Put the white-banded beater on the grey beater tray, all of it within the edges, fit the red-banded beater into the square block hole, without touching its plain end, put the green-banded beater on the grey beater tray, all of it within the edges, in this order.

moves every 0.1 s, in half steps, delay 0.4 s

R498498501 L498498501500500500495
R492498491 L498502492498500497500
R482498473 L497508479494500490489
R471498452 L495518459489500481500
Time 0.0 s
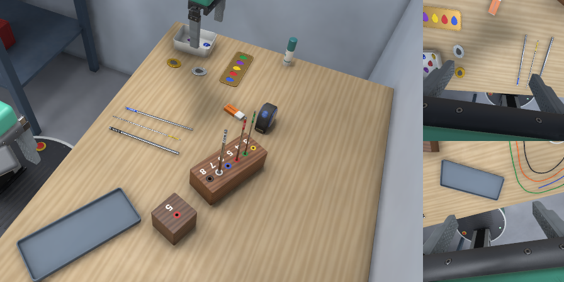C552 R438616312500600500454501411110e350574281 L507636432500600500454500411110e472593519

R462498434 L494526441487500473488
R458498425 L493532431485500469500
R458500425e455508489 L495532427482502469488
R464500437 L497534426481502467500
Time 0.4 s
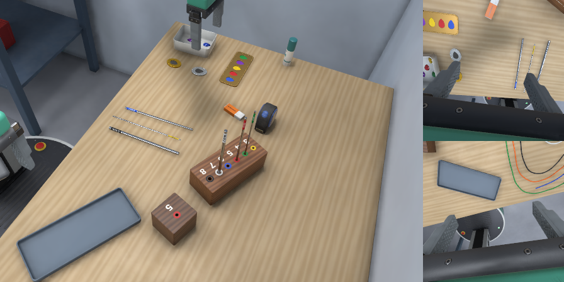C552 R435616307500600500454501411110e346575279 L508638428508600496454500411094e472594518

R474498455 L496532429483500466488
R485498474 L495532427481500467500e510526460
L495532427480500465488e509526463
L495532427480500465500e508532454
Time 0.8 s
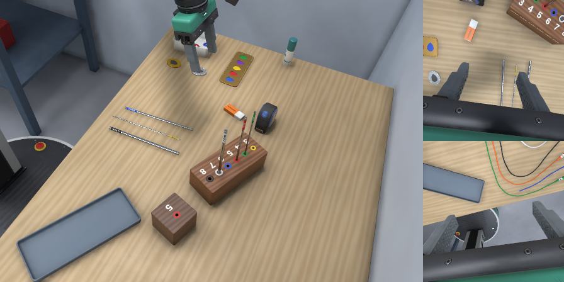C552 R427616291501600501454501411110e335578276 L507645412530594484453500412070e474599514

L496530429481500467488e507536452
R498496504 L494528430481500467500
L494530430483500466490
L494528430483502466500
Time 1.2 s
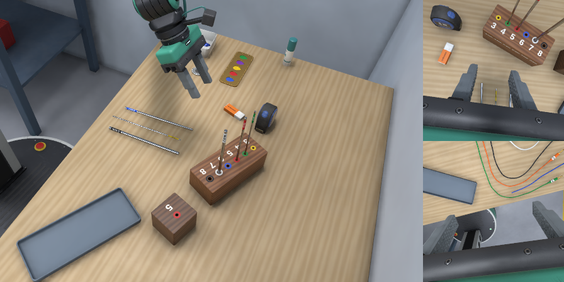C552 R425616288501600501454501411110e333579276 L506652396552581473453500412046e476605505

L496526433482502469500
L503520445486500476500e496536449
L516512463491500484500e497518463
L517504481
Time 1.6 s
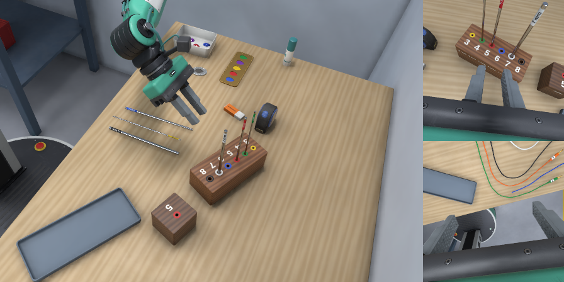C552 R425616288501600500454501411110e333578276 L505658380569562463453500412024e477614494

L507500496499500498497
hold
hold
hold
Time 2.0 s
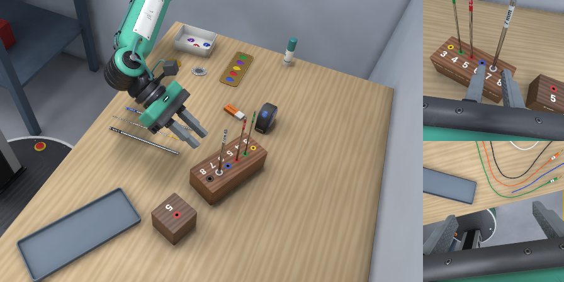C552 R425616288501600500454501411110e333578276 L507662371576550459452500412024e476619486

hold
hold
hold
R498496505
R498494505 L498496505
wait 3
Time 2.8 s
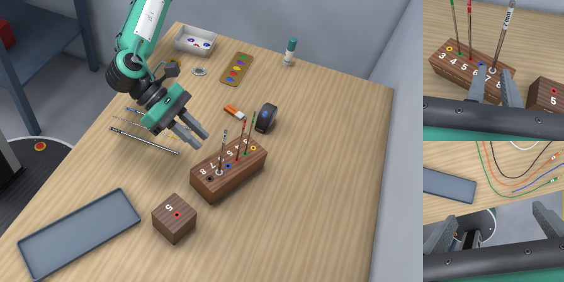C552 R425616288501600500454501411110e333578276 L507662371576550459452500412021e476619486

L511496491500502500500
L524494482499504498500
L535494476499504498500
L537496477
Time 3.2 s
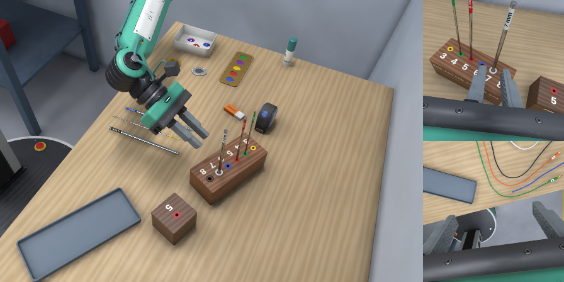C552 R425616288501600500454501411110e333578276 L507661371576550459452500412021e476619486

L532496479e502492478
R498498504 L524498486
L513496495
hold
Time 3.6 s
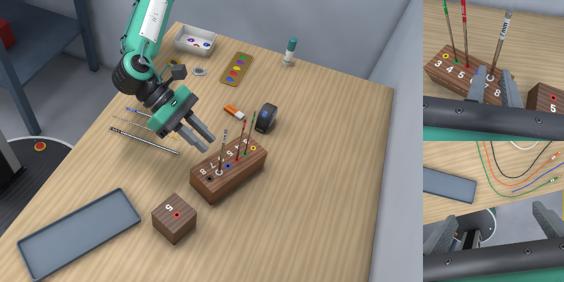C552 R425616288501600500454501411110e333578276 L513661367575550457450500413021e476619483

hold
L499498503500502500479
L499500503
hold
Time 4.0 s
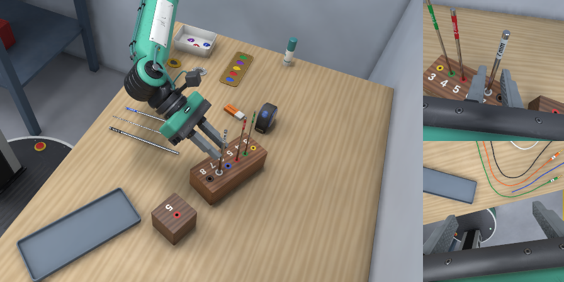C552 R425616288501600500454501411110e333578276 L518661364575550457450500413021e476617481

hold
hold
hold
L499476503
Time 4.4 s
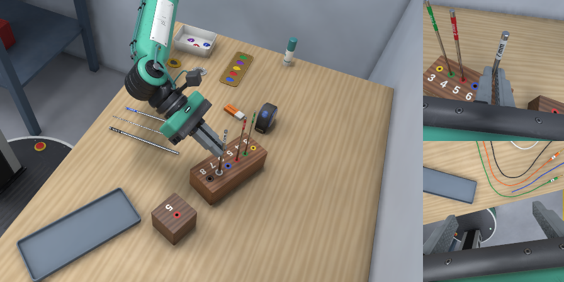C552 R425616288501600500454501411110e333578276 L518661364575550456450500414005e476617481

L499450503
L499422503e507458501
L496412505501498502500e507452501
L482432513506498510500e505456502
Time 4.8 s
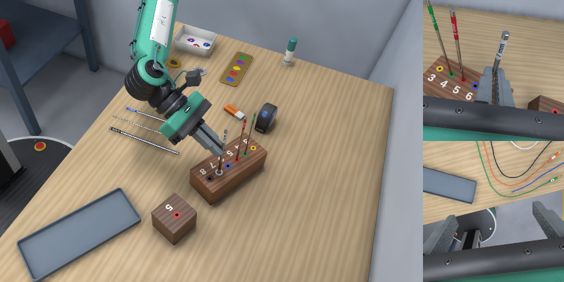C552 R425616288501600500454501411110e333578276 L518660364575550456450500414005e476617481

L464464522512500521500e504464502
L451490528516500528500e503470505
L445504529517498534500
L443514521517494534500
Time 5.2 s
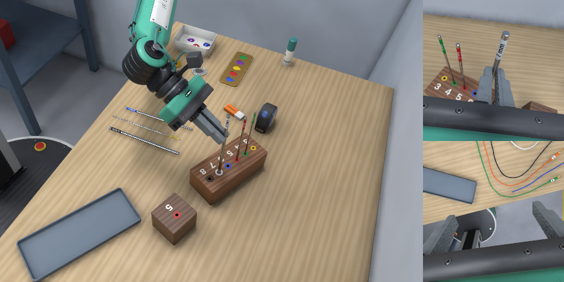C552 R425616288501600500454501411110e333578276 L517645364574551457450500413005e478608482

L446520510516488532500
L450526494515480531500
L454530485513476527500
L455530477512474525500
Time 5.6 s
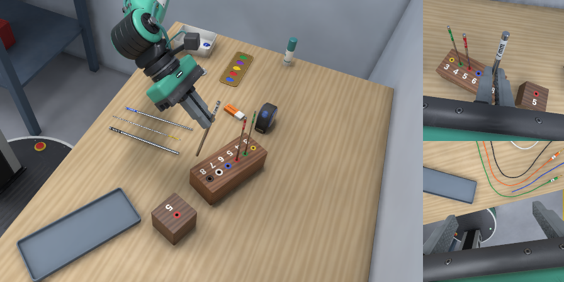C552 R425616288501600500454501411110e333579276 L507644370562570465451500413005e478603483

L457530474509472525500
L457528474507472524500
L456530475505472525500e484516440
L457528474503472526500
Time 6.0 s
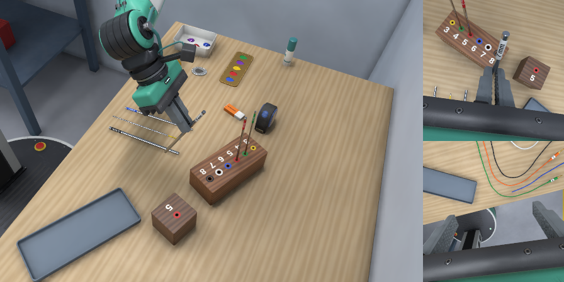C552 R425616288501600500454501411110e333579276 L497650368549585481465500406005e477605470

L456526472503472526500
L456528472501472527500
L456528472500472525500
L455528470498472524500
